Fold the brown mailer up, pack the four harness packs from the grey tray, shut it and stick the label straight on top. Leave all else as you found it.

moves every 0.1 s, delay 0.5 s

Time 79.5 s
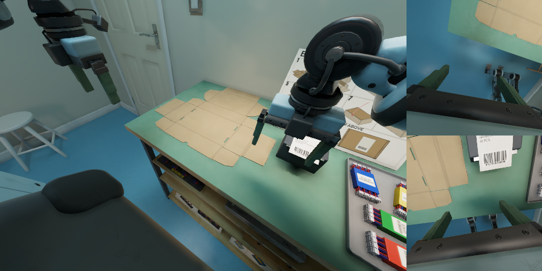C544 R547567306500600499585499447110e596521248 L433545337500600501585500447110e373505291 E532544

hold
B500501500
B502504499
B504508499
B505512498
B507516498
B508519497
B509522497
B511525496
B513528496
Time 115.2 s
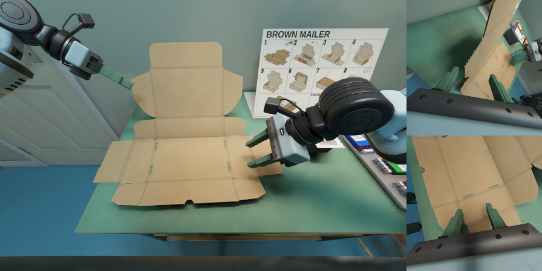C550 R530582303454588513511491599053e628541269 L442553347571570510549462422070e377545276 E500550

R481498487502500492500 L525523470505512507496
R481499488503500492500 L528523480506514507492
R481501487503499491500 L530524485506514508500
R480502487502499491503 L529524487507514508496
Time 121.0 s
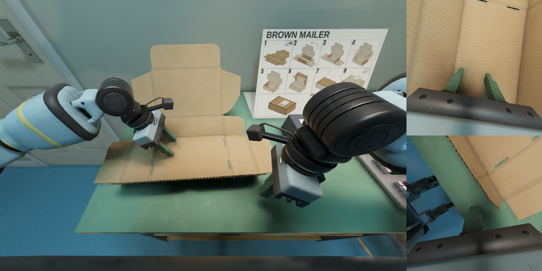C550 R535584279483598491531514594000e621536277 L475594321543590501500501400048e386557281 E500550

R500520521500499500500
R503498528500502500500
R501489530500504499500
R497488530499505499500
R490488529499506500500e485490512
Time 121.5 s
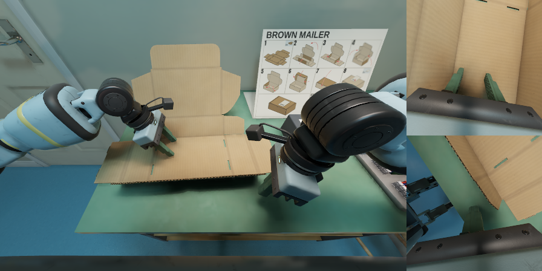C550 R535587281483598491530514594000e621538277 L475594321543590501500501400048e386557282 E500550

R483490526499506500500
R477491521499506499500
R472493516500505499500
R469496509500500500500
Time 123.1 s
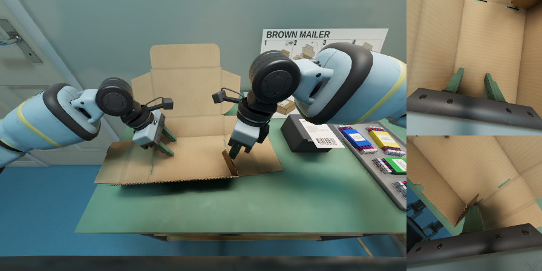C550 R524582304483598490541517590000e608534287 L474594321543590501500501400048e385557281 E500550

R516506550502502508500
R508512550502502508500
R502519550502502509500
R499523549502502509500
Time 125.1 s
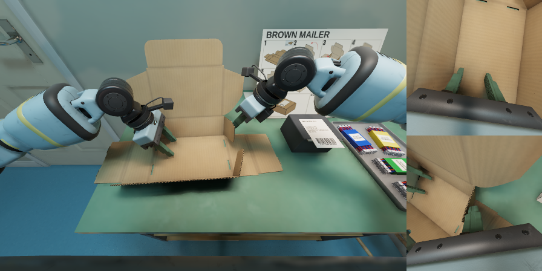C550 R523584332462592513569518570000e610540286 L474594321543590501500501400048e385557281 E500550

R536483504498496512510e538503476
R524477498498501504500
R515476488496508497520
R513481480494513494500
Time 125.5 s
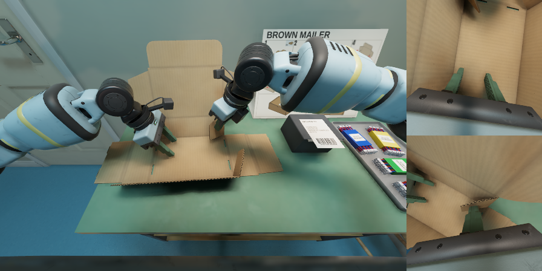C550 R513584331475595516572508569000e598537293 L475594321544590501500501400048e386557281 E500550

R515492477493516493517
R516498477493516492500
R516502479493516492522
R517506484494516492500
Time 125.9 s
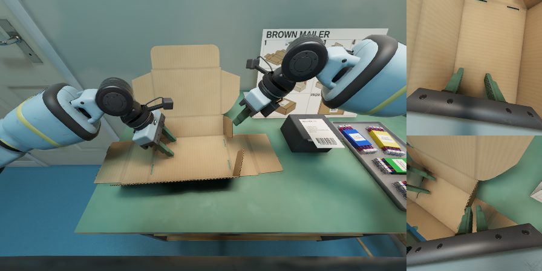C550 R527577331461591512570521569010e613537284 L474594321543590501500501400048e385557281 E500550

R517511488493516492527e503494497
R517516494493515492500
R518521498493515492530
R518524500493516492500
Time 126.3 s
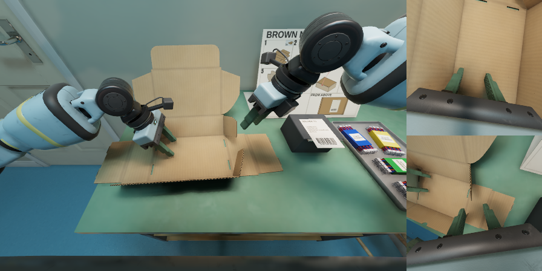C550 R533572322473596511585518550040e616532281 L475594321543590501500501400048e386557281 E500550

R517523502494515493500
R511514501497509496500
R503505500
hold
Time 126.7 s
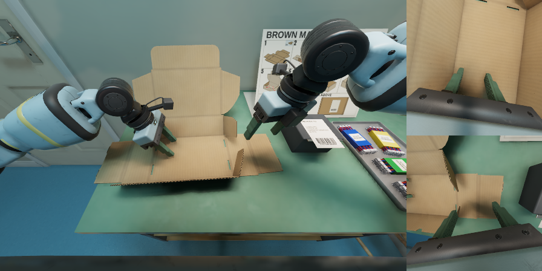C550 R542577316488599506597510523087e617531279 L475594321543590501500501400048e386557281 E500550

hold
R501516501
R501530502
R501527502
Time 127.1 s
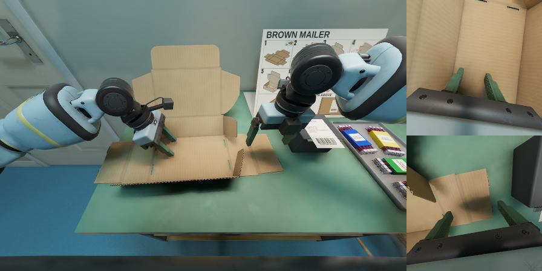C550 R548585316497600500600503506103e618533280 L475594321543590501500501400048e386557281 E500550

R500517501
R500514500e500502500
R500512500
R500506501
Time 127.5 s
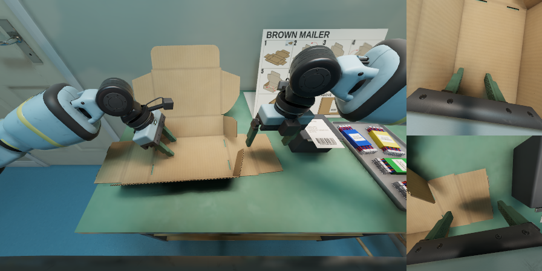C550 R548588316497600500600503506103e618534280 L475594321543590501500501400048e386557281 E500550

hold
R500504500
hold
R500504500500499500495
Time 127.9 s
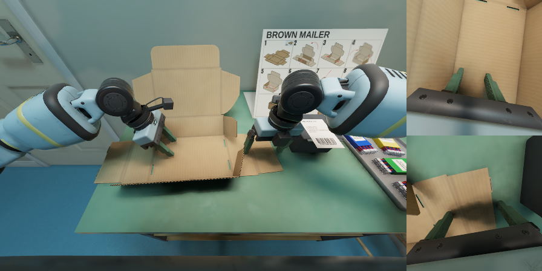C550 R548597316497600500600503506103e618538280 L475594321543590501500501400048e386557281 E500550

R499504500
R498504500499500500491
R498504500
R497504500500500500494
R496504500
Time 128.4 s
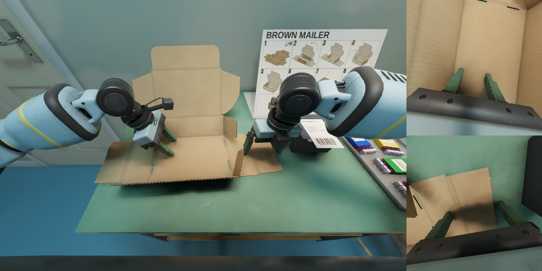C550 R548598316498600500600502506103e618538280 L475595321543590501500501400048e386557282 E500550

R496503500500500499500
R496501500500500494500
R496498500501500488495
R496497500501500486500
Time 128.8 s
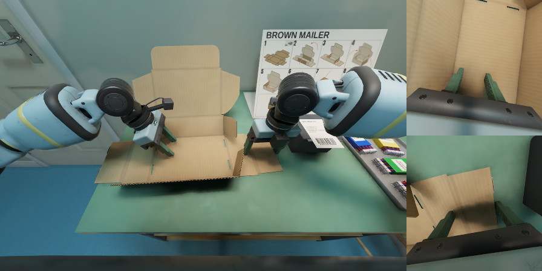C550 R547598316497600500600503506091e617538281 L475595321543590501500501400048e386557282 E500550

R495497500501500486500
R495497500501500485500
R495497500500500485504
R495497500500500486500e472491514
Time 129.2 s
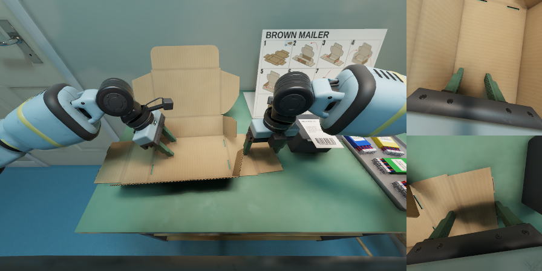C550 R547597316504600501600496506091e615538282 L474595321543590501500501400048e385557281 E500550

R494497500501500488500e474485511
R493494499500500499500e491483502 Le501502500
R491490499499500512500e510490493
R490489500499499519500e523499488
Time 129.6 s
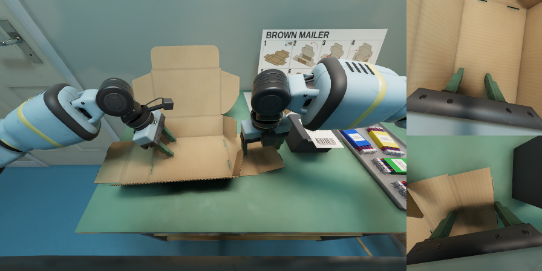C550 R546594316526597502596474506089e606533288 L474595321543590501500501400048e385557282 E500550

R490491500499499519500e523503488
R489492500499500519500e522507489
R488493499499500520490e522514488
R488494499499499520500
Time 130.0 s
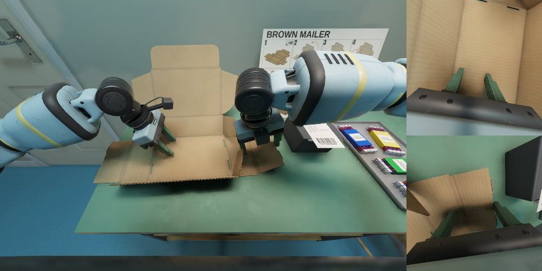C550 R545590316531595502595469506085e600526290 L474594321543590501500501400048e386557281 E500550

R490495500498499517470
R495495500499500512500
R501496500500500507468
R505496500499500505500
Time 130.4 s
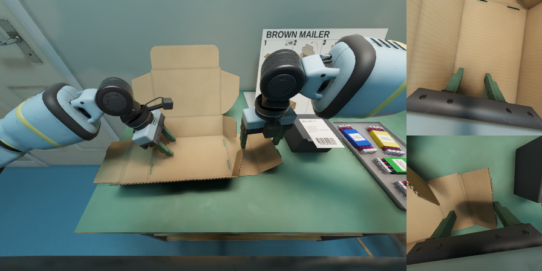C550 R541586316505600501600495506086e609529285 L474594321543590501500501400048e385557281 E500550

R506496501499500504467
R504497501500500503500
R502497501500500503500
R502499501
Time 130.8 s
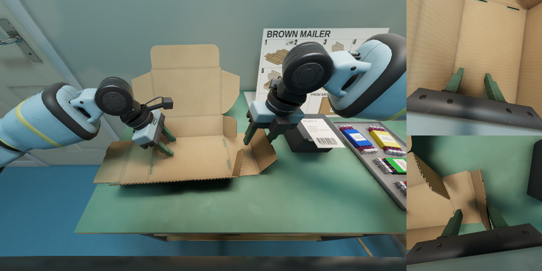C550 R540583316488599500599512506042e615532281 L474594321543590501500501400048e386557281 E500550

R503500501
R502501501
hold
R500500501500500500491
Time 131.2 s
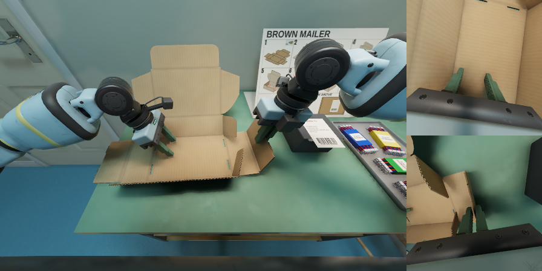C550 R542582316483599499598517506009e618532279 L474594321543590501500501400048e386557281 E500550

hold
hold
hold
hold
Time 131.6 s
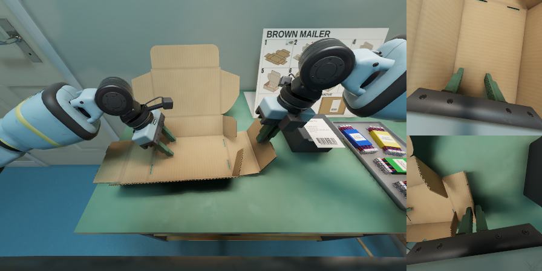C550 R543582316482598499598518506009e619533278 L474594321543590501500501400048e386557281 E500550

hold
R495488500500500494505
R487476499501500490500
R479472498501500487500
R476475498501500487500
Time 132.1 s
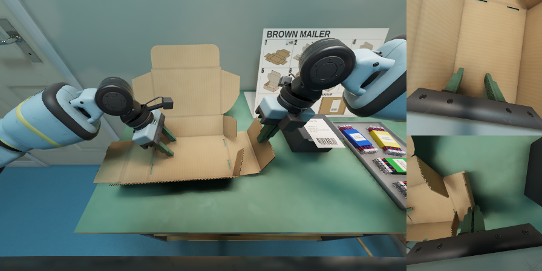C550 R542581316481598499598519506002e619533278 L474594321543590501500501400048e386557281 E500550

R473479498501500487500e458473519
R470484498501500488500
R467488498501500489500
R471493498501499492500 L500505500
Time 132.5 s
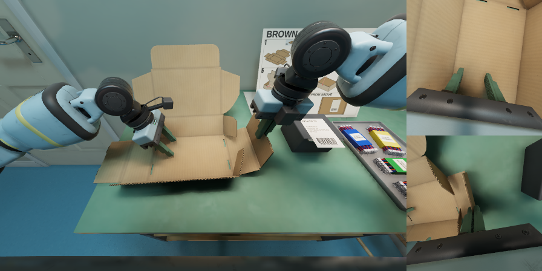C550 R539575316491600500599509506002e615529282 L475594321543590501500501400048e386557281 E500550

R493498500500499502500
R517503502500500511500
R529507503499500516500 L500505500
R530509503499500516500
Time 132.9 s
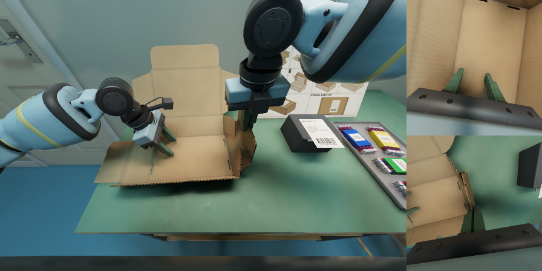C550 R526567315511599501599489506002e596519290 L475594321543590501500501400048e386557281 E500550

R530512502499500515500e547518476
R529514502499500513521
R523510502499500507500
R515503502499500502540
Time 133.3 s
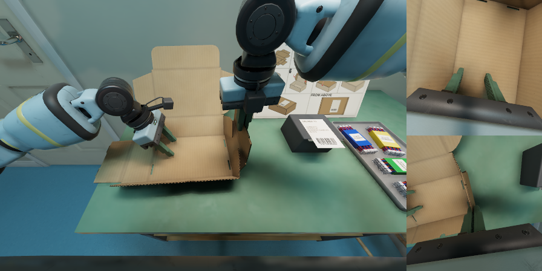C550 R526567315505600501600495506002e594518291 L474594321543590500500501400048e386557281 E500550

R509500501500500500527
R509497501500500499517
R512481501
R513467501
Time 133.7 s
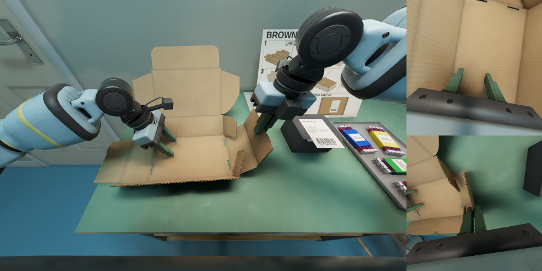C550 R539573316483599499598517506012e614528282 L474594321543590500500501400048e385557281 E500550

R508475501
hold
R500500501
hold
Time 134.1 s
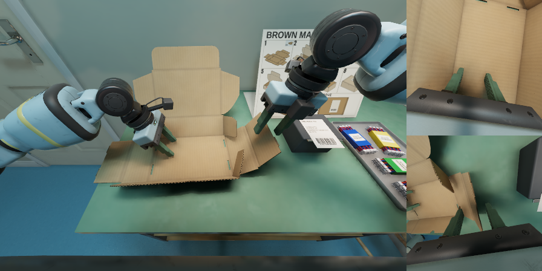C550 R544571316483599499598517506051e619529278 L474594321543590500500501400048e386557281 E500550

R499500500500499500503 L500503500499500501497
R492500500501492500500 L500493500498498500500
R484500500503486500500 L500481500497496500494
R480499500504483501500 L500473501498495499500
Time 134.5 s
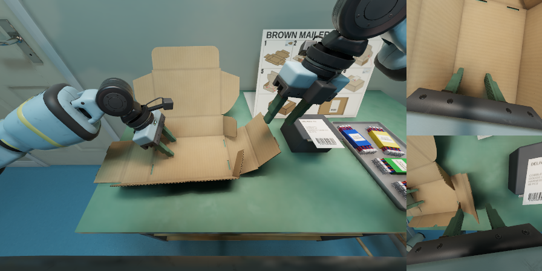C550 R547563316483599499598517506051e619526277 L474594321543590500500501400048e386557281 E500550

R480498499503482501504e488496509 L500472500498495499496
R480498499503482501500 L499472500497495500500
R480498499504482500500 L498473500497495500496
R481499500504482500500 L495474501497495499500
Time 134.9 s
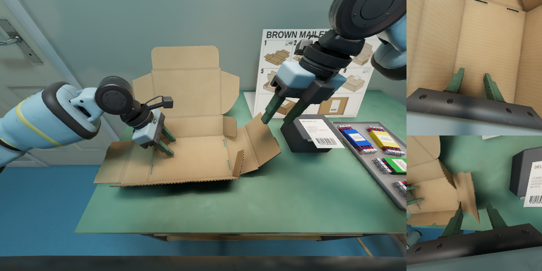C550 R544562316483599499598517515054e618526277 L474592321543590500502499400042e386557281 E500550

R481499499503482501505 L490476501497494499496
R481499499503483501500 L483482500497494499500e489489492
R481500499504483501500 L478488500497494499497
R481501499504483501500 L475494500497495499500
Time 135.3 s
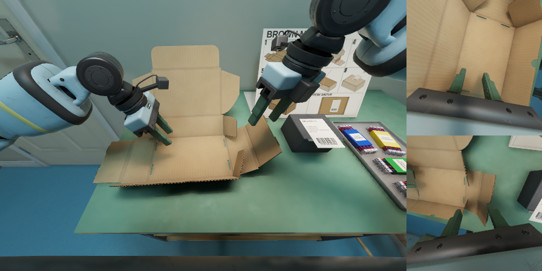C550 R536561316482598499590516541058e613524282 L474580321543590500510495401034e386552283 E500550

R481503500503482500505 L473497500498495500497
R482506500503482500500 L473499500498495500500
R483509499503482501500 L473500500497495499497
R485511499504483501500e489504506 L473500500497495499500
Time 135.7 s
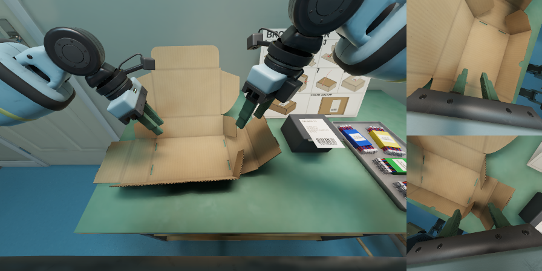C550 R527561315482598500575514564063e607525286 L468571321545589500518491402027e384547281 E500550

R485512499504483501505e490503505 L473499501498495500496
R485512499503482501500 L474500503498495500500
R485512500503482501500 L474503507497494499496
R485512500504483500500 L479507512497494499500
